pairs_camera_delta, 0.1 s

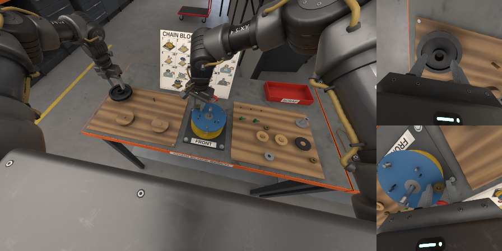R 46 -91 622, 0 52 86, -82 -49 30, 33. L -391 -219 734, 0 52 85, 98 19 -11, 58. Base. Camera 589, 0 -52 -86

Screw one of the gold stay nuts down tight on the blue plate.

R: position x=+1 y=+1 z=+0 rotation rx=+0.0 ry=-9.6 rz=-15.8 grip=-13 | L: position x=+0 y=+0 z=+0 | base forward=+0 left=+0 turn_left=+0.0
